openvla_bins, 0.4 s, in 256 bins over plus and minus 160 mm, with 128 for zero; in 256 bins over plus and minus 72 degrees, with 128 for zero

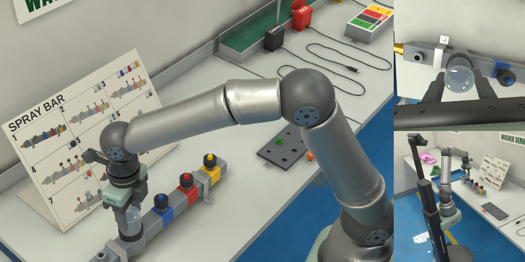R -149 187 1172, 0 75 66, 40 -60 69, 49. Base. Camera 1047, 0 -75 -67

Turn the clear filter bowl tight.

128 128 128 128 190 185 97 128 128 128
